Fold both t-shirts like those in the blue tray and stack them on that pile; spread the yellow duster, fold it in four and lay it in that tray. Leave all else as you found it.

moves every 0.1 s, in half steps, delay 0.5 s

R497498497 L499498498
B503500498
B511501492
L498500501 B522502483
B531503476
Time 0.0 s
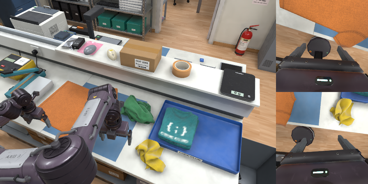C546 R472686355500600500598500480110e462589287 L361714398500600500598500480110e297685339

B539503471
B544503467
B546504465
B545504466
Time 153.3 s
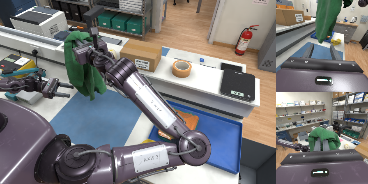C546 R439595412440509580580500560005e533622313 L407679426598518493493500400056e294625381

hold
hold
hold
hold
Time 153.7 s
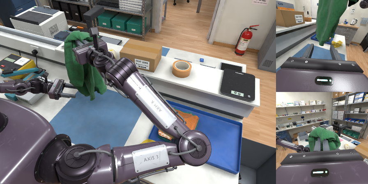C546 R440595412440509580580500560005e533622313 L414681427599514494494500400056e297627384

L507500496501494496500
L514500493500488492503
L518502492501488490500
L521502491501488490500
L523504491500492494500
L522502493500496498500
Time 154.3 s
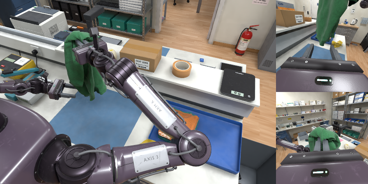C546 R440595412440509580580500560005e533622313 L414681427599514494494500400056e297627384

L526500496
L528500497
L527502499e519508521
L527500499
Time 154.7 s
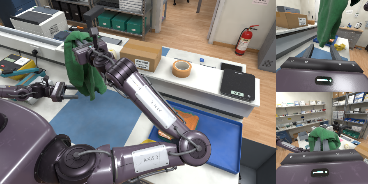C546 R439595411440509580580500560005e533622313 L418682426600508502502500400059e298630385

L523498500
L517498498
L509500498
hold
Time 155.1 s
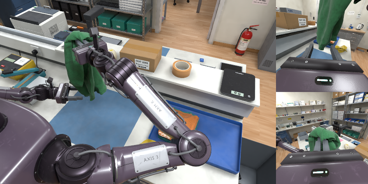C546 R440595412440509580580500560005e533622313 L423683426600507504504500400059e300633387

L500498498
hold
hold
hold
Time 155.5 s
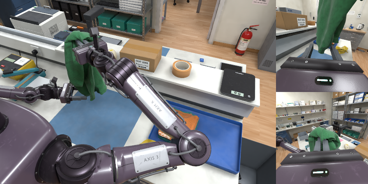C546 R440595412440509580580500560005e533623313 L428683426600507504504500400059e303634390

hold
L499498498500500500489
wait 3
L501498496500500500488
hold
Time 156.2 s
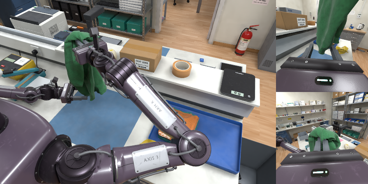C546 R440595412440509580580500560005e533623313 L429683426600507504504500400059e304634390

hold
hold
hold
hold
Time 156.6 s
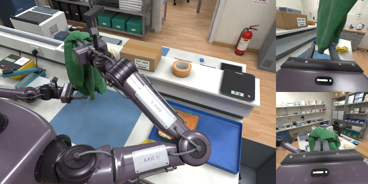C546 R440595412440509580580500560005e533623313 L429683427600507504504500400042e304634390

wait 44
L500500498500500500490
L500500498500500500490
L500498498500500500490
hold
L499498498502500500494
hold
hold
hold
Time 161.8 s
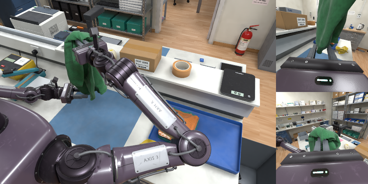C546 R440595412440509580580500560005e533623313 L429683426600507504504500400036e304634390

hold
hold
L501498496500500500490
hold
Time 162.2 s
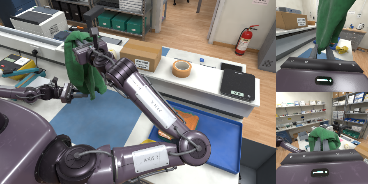C546 R440595412440509580580500560005e533623313 L429683427600507504504501400026e304634390

hold
hold
hold
hold
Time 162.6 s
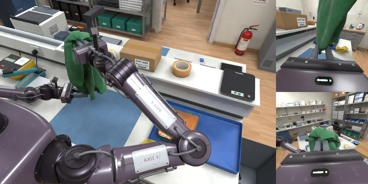C546 R440595412440509580580500560005e533623313 L429683427600507504504501400022e304634390

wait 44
L500498498500500500494
L500498498500500500494
L499498498500500500494
L499498498500500500495
hold
hold
hold
hold
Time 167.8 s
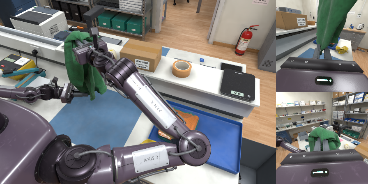C546 R440595412440509580580500560005e533623313 L429683426600507504504500400010e304634390

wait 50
R503498495 L498492500506498500500
R506500491 L498484501512496501500
R509500488 L495478503518494503500
R510500486 L493474504520492503500
R512500486 L492470506522492502500
R512500486502498500500 L492466508526492503500
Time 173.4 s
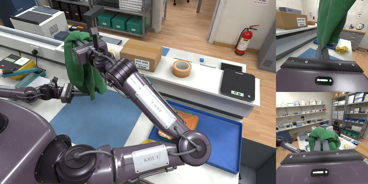C546 R440595411440509580580500560005e533623313 L429683427600507504504501400003e304634390

R514500485 L490464508528492505500
R515502483 L490462508530492506500
R515504483 L490462508530492506500
R517502484500498500500e504496468 L488460507530492506500
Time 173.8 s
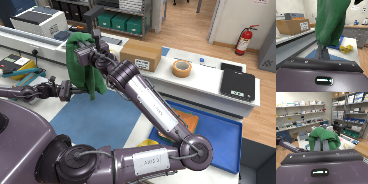C546 R442596410440509580580500560005e533623310 L427678428599508510509514401003e301632389

R517502484 L488458505531492506500
R517502484 L490458506531492506500
R517506484500498500500 L490460506530492506500
R517506484 L489462503528494505500
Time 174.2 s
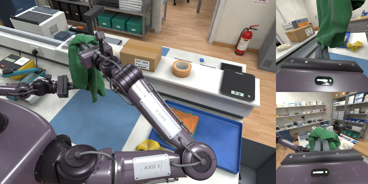C546 R445596407440508579580500560005e534623304 L425670430598508518514536408003e298628385

R517506484 L489464503527494507500
R517510484500498500500 L489462503527494509500
R519516482 L489460503527494509500
R521522481500498500500 L487460503526492511500
